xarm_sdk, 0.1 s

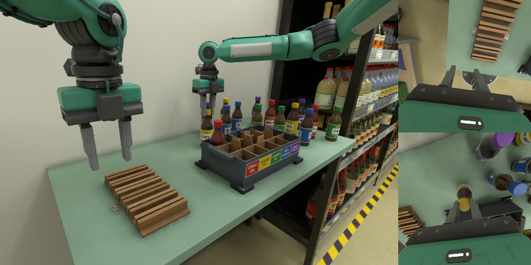R 642 -69 144, 0 0 -100, 0 -100 0, 26. L 368 340 182, 0 0 -100, 8 -100 0, 44. Base. Camera 7 407 353, 77 -53 -35, -56 -83 2
right.set_servo_cartesian([642.1, -68.6, 144.2, -179.9, 0.0, 0.0])
right.set_gripper_position(200)
left.set_servo_cartesian([367.5, 340.4, 181.9, 179.8, 0.2, 4.4])
left.set_gripper_position(339)
base.move(0.0, 0.0, 0.0)

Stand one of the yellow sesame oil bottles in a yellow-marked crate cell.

right.set_servo_cartesian([639.9, -68.5, 150.7, -179.7, -0.2, 0.0])
right.set_gripper_position(131)
left.set_servo_cartesian([367.6, 340.5, 181.8, 179.9, 0.2, 4.4])
